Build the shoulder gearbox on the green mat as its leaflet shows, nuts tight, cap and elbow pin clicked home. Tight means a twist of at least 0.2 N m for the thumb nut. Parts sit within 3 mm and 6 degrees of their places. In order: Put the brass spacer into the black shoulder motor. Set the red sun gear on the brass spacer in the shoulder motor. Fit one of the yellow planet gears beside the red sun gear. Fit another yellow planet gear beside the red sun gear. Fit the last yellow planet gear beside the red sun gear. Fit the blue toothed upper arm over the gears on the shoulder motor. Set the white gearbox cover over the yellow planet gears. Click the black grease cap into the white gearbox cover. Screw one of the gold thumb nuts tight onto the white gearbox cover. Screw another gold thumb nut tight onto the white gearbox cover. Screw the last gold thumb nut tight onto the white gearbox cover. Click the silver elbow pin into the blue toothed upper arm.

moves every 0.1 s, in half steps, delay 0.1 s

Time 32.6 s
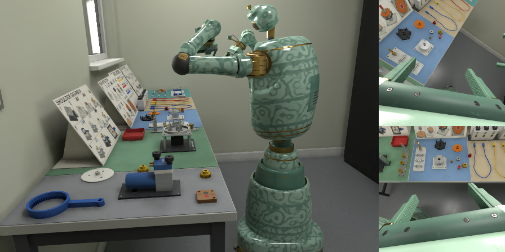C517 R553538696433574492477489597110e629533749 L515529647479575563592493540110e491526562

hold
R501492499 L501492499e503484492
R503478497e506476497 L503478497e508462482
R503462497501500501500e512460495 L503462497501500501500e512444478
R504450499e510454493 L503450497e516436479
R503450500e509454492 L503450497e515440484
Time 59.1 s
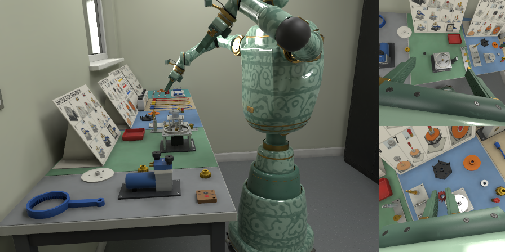C517 R464569672445583509517500599017e545501714 L510511532438575523527493596110e570501459

R516486379500484500500e454660469
R516490376500484500500e441650443
R516492373499484501500e433624423
R519496373499484501500
R520498375500482500500
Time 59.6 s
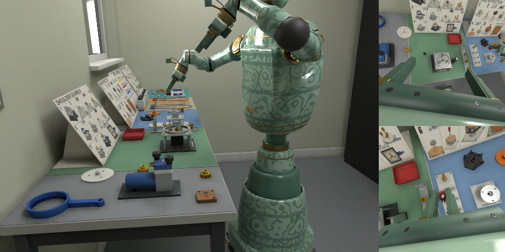C517 R468567638444583500501501600017e531537703 L510511532438575523527493596110e570501459

R518496376500482500500
R518496376499484501500
R520498378499484501500e451534395
R521498379499484501500e460528392
R521500379499486501500e467520391
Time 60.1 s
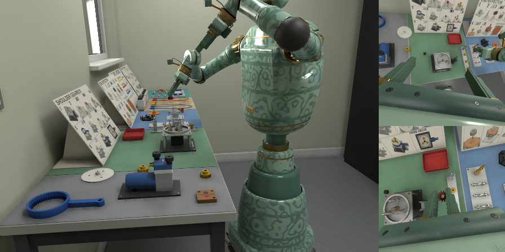C517 R473566604444583492486500599017e514551676 L510511532438575523527493596110e570501459

R520504380500486500500e475516392
R520510380500484500500e487516395
R521518382499482501500e498518404
R521530390497480503500e509522418
R519540400497480500500e515520434
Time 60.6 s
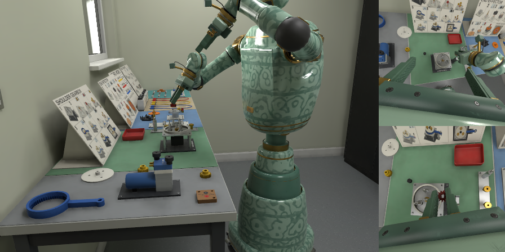C517 R477571568446582483470500595017e508557642 L510511531438575523527493596110e570501459

R514536424497486500500
R510528452497490500500
R505516479
R502506496
hold
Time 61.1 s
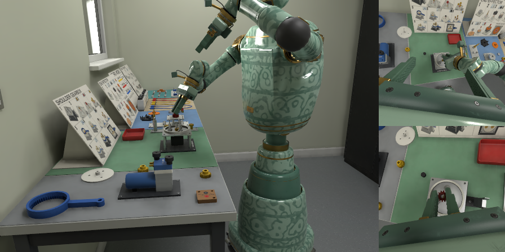C517 R479577556448582478462501593017e510559635 L510511532438575523527493596110e570501459

hold
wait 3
R500500503
hold
R501498501
hold
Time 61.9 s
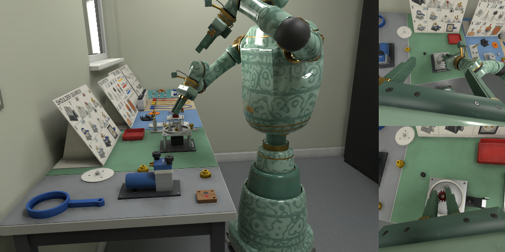C517 R479577556448582478462501593017e510559635 L510511532438575523527493596110e570501459

hold
R503502500
R503506500503500500500
R503510500
R503510500504500499500
R501510501
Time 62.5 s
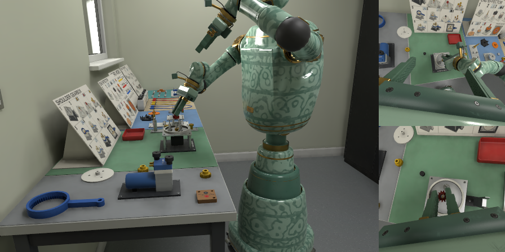C517 R480579556448583479462500593017e510559635 L510511531438575523527493596110e570501459

R501510501
R501512501
R500510500
R500510500
R501510501
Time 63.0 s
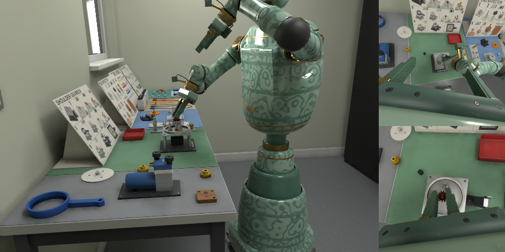C517 R480582556448583480462499593017e511560635 L510511532438575523527493596110e570501459

R501510501
R500510500
R501510499
R503510500
R501510501
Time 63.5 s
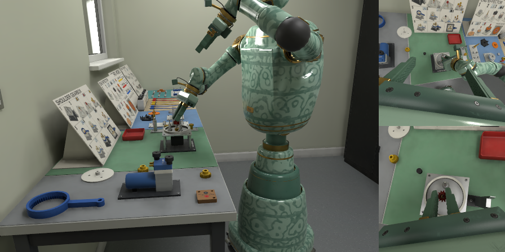C517 R480585556449583480462499593017e512561636 L510511531438575523527493596110e570501459

R501510501
R503510500
R503510500
R503512500
R503512500
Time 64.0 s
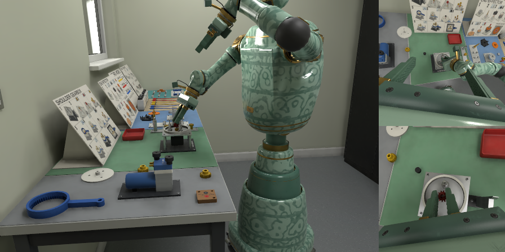C517 R480588556448583480462499593017e512561636 L510511531438575523527493596110e570501459

R503508500
hold
hold
hold
R503498500500498500510
R503498500500498500506
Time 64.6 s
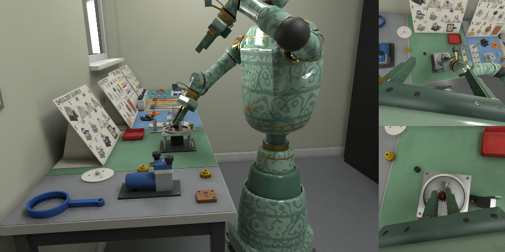C517 R480590556448583480462499592023e512562637 L510511531438575523527493596110e570501459

hold
hold
hold
hold
R500476500 L492520488499496499460
R498452504500502500500 L481544471496490498460
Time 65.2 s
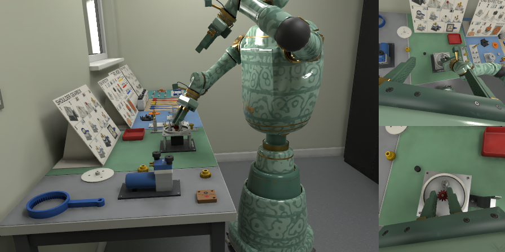C517 R480589556449583480462499592023e512562637 L510512531438575523527493596107e570501459

R493450525500504500500 L473564457496486498460
R488458549500506500500 L469576449494484497469
R482470577500510500500e497498555 L471582448492482497500
R477478595500512500500e500498574 L472584447492482497500
R475482602500514500500e501492584 L478584447494482497500
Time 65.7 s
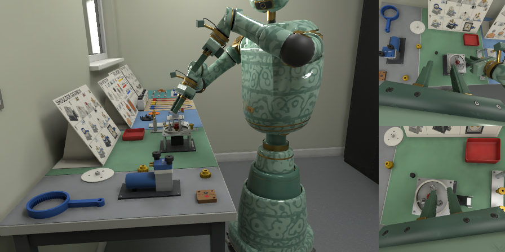C517 R477577572447583483468499595023e510559648 L501534517438578509512498599039e574514456

R475482602500514500500e503486585 L484586444497482497500
R475482602500514500500e507482587 L491586443497482497500
R477480604500514500500e513478587 L498588445499480496500
R475482605500512500500 L505588446499480496500
R475482605500512500500 L510588447499482496500
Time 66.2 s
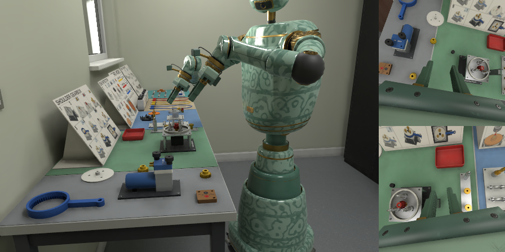C517 R471572597445582488478500598023e512555667 L498556504440580498496500600039e580523454

R477482604500514500500 L517586448500482497500
R475482602500514500500 L524586447500482497500
R477482601501512499500e536462576 L530584447500482497500
R478482597501512499500e539462571 L536584450502482496500
R482486580501510501500 L538582453502482496500
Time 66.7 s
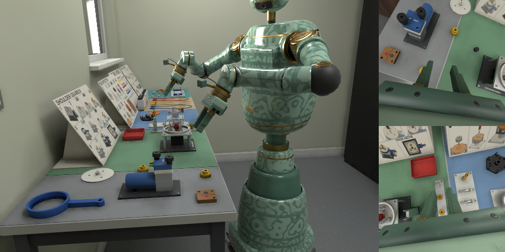C517 R465567625444582494490500599023e521545690 L504580489444582488479500598039e591531452

R487490556501508501500 L538578453499484496500
R493494528 L532562464499486496500
L522542474500490497500
L512520486
L504506496500498500500
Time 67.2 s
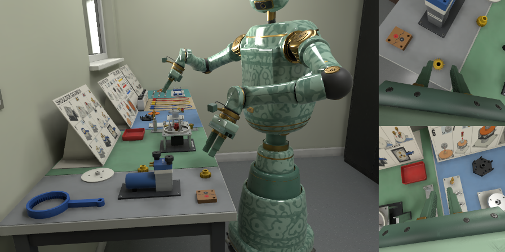C517 R463565635443582497494500600023e526539699 L512597479449584482467500594039e599534452

R501498501
hold
L499502501
L492522497
L486542491500498500500
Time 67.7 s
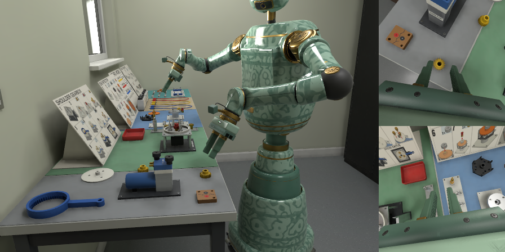C517 R463565635443582497494500600023e526539699 L511598479449584481466500594039e600535452

L485548492
L486544494
L490536495
L494530497
L496516498
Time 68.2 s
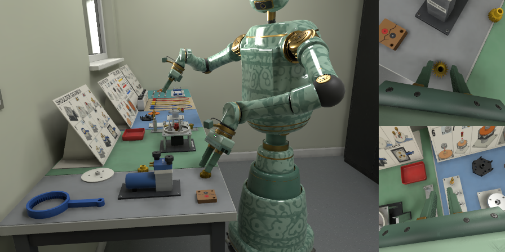C517 R463565635443582497494500600023e526539699 L508610477449584481465500594039e596540455

L500504500
hold
hold
L501498499500500500461
hold
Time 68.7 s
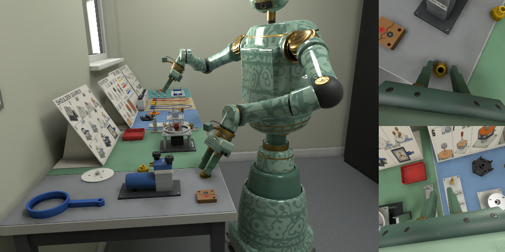C517 R463565635443582497494500600023e526539699 L507611477449584481465500594027e596542455

hold
L500500500
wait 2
L495480515500504500500
L489458535500510500500
L481448562500518500500
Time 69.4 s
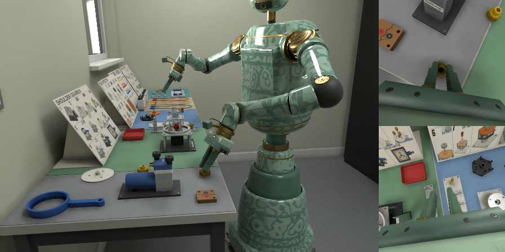C517 R463565635443582497494500600023e526539699 L507608479449584482468500595019e595541455

L474448584500526500500
L473446594500530500500
L473446594500530500500
L473446594500528500500
L473446594501526501500
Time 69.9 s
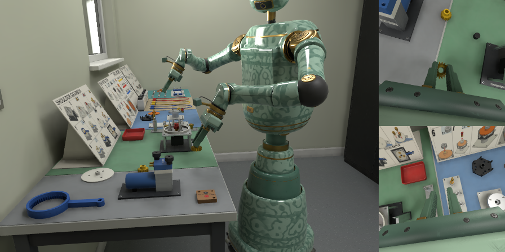C517 R463565635443582497495500600023e526539699 L500593503446584495492501600019e585541457

L473446594503522500500
L471448592501520499500
L473448591500524500500
L476448591500528500500
L479452583500530500500
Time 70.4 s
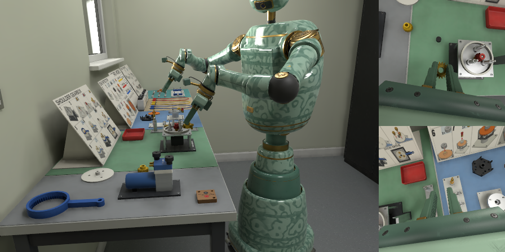C517 R463565635443582497495500600023e526539699 L493579528446584508515500599019e568539465

L481464570501532501500
L475486567501530501500
L471508568501526501500
L474522557500522500500
L480528540500516500500
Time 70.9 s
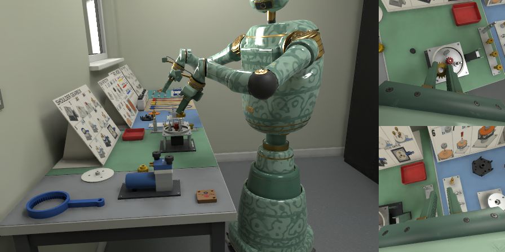C517 R463565635443582497495500600023e526539699 L486575548451584522541500591019e554537476

L491518519501508501500
L498506504
hold
hold
hold
hold
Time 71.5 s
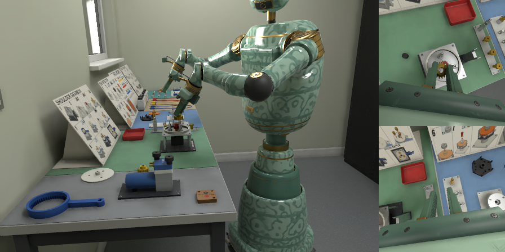C517 R463565635443582497494500600023e526539699 L484578552452584525546500589019e552540479

hold
L501498499
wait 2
L501500499
hold
L501500499500502500500
L504504496499504501500
L507506496497506500500
L506506497497506500500
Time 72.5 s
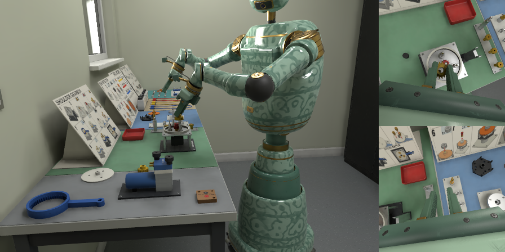C517 R463565635443582497494500600023e526539699 L485579551452584525548501588019e553540479

L504508499
L504510499500502500500
L501510499
L501510499
L501510501
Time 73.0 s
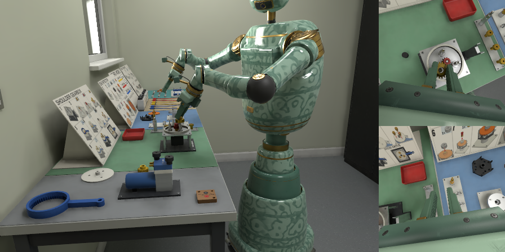C517 R463565635443582497494500600023e526539699 L485582551453584526550502586019e554541478

L500508500
L500508500
L503510500
L503510500
L500510500
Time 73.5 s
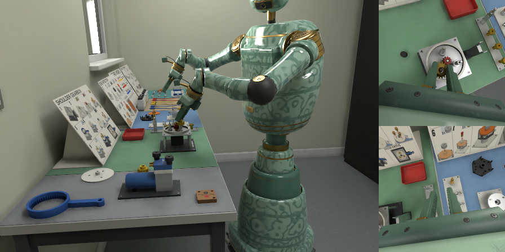C517 R463565635443582497494500600023e526539699 L486585551453584526550502586019e555543479

L500510500
L501510499
L501508499
L501510499
L501510499
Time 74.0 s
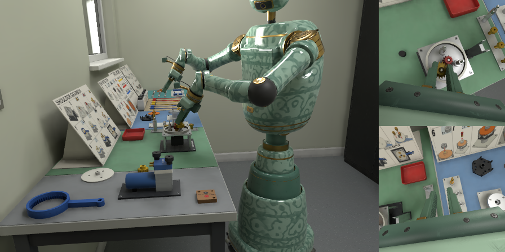C517 R463565635443582497494500600023e526539699 L485588551453584526551501586019e555544479

L501510499
L501510499
L500510500
L500508500
hold
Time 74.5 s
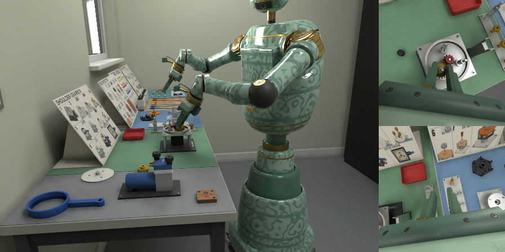C517 R463565635443582497494500600023e526539699 L485590551453584526550502586019e556546479

hold
L501502499500500500510
L501502499500500500506
hold
hold
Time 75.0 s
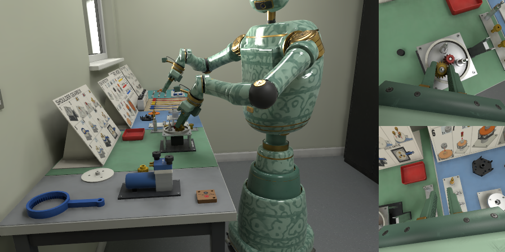C517 R463565635443582497494500600023e526539699 L486591550453584526550502586025e556546479

hold
L501498501
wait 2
L500474500
L499448499500498500514
L494438481500492500500
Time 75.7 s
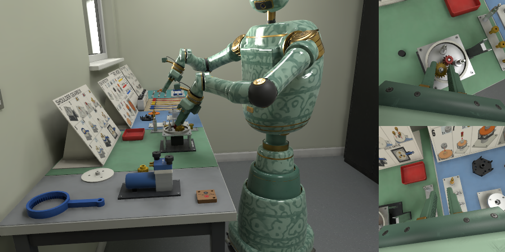C517 R463565635443582497494500600023e526539699 L485585550452584526550502587027e555543478

L484442463503484500500
L475468441504476502500
L467498427503470503500
L464522424501466504500
L464532424500464506500
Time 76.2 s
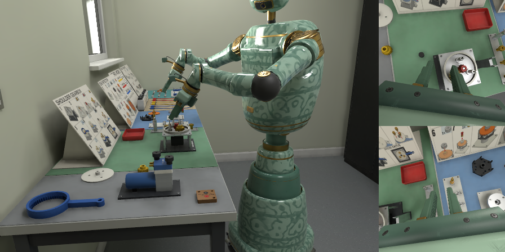C517 R463565635443582497494500600023e526539699 L478580534446583515528500596039e557539474

L463538417500466506500
L461540408500468506500
L460542404500470506500
L460542404500470506500
L461542405500468506500
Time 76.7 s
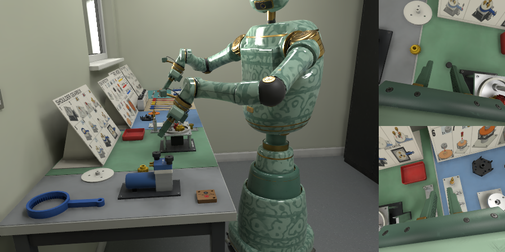C517 R463565635443582497494500600023e526539699 L467590512440580500501501600039e560543473

L462540410500468506500
L469530425498472504500
L478522447498480504500
L491512473
L499504493499498501500
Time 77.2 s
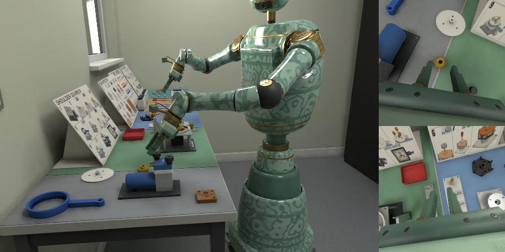C517 R463565635443582497494500600023e526539699 L458598493439578485477500597039e559545476

hold
hold
hold
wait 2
L500498503
hold
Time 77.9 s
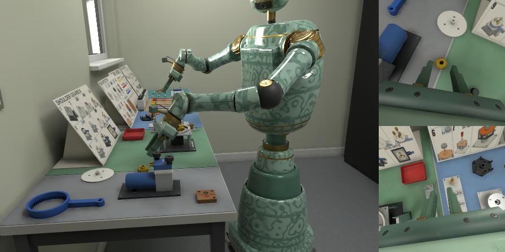C517 R463565635443582497494500600023e526539699 L458599493439578485477501597039e559546476

hold
hold
L486518497500498500500
L473536495501498501500
L473540495
L479538495
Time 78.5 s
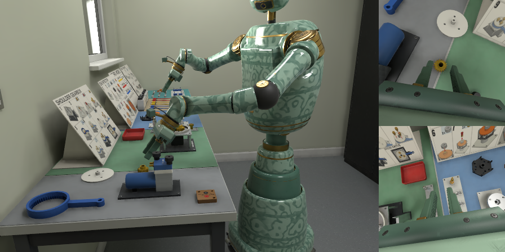C517 R463565635443582497494500600023e526539699 L454604492439578485476500597039e556547481

L486534497
L490528498
L494514500
hold
hold
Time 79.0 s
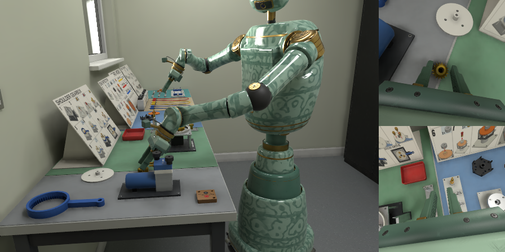C517 R463565635443582497494500600023e526539699 L451611492439578485476500597039e553549485

L501500499
L501500499500500500461
hold
hold
hold
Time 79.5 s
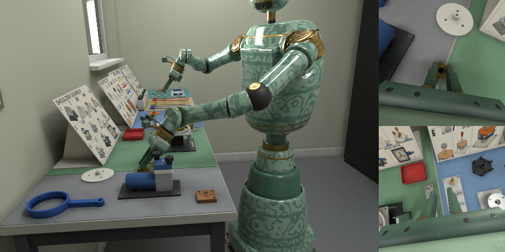C517 R463565635443582497494500600023e526539699 L451611491439578485476500597019e553549485

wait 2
L503476509
L505452517500504500500
L510432531500508500500
L515422546501510499500
L518418552501512499500
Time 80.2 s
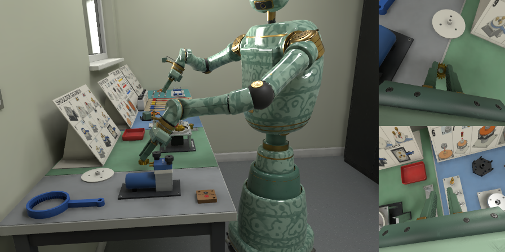C517 R463565635443582497494500600023e526539699 L452602495438577487479500598019e554547481

L516418556500512500500
L519424562500512500500
L522430567501512499500
L524442576501514499500
L527454584499514499500
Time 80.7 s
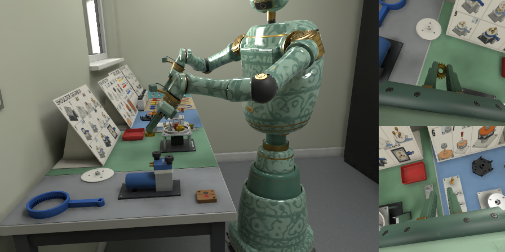C517 R463565635443582497494500600023e526539699 L458581511437577494490500599019e554540477

L529470590499514499500
L531482594501512499500
L531494597501510499500
L531502597500510500500
L531508594500512500500
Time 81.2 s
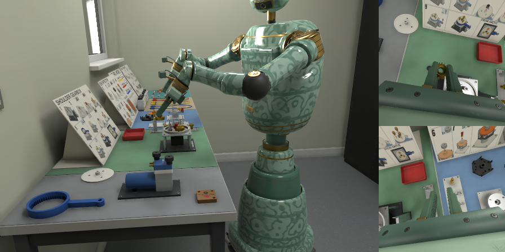C517 R463565635443582497494500600023e526539699 L466573535437578501501500600019e550539482

L529514587500514500500
L523518566500512500500
L515522543501508499500
L508514520
hold
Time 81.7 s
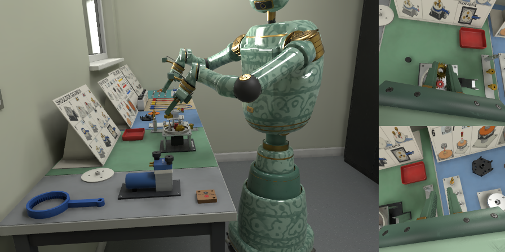C517 R463565635443582497494500600023e526539699 L473578555438578507511500599019e546543491

hold
hold
L501502501499504501500
L503506500498510504500
L501508499498510504500
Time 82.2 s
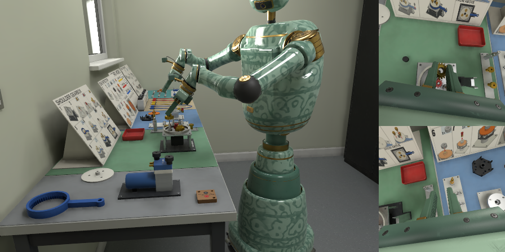C517 R463565635443582497494500600023e526539699 L473579556437578509514500599019e546544491

L501508499
L501510499
L500510500
L500510500
L500510500
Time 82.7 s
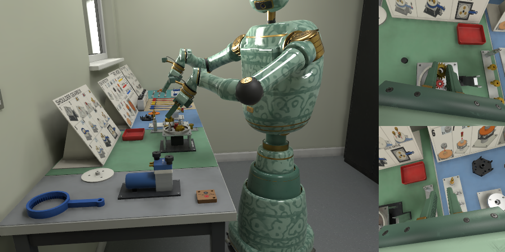C517 R463565635443582497494500600023e526539699 L473581556437577511517501598019e547545490

L501510499
L501510499
L500508500
L500508500
L500510500
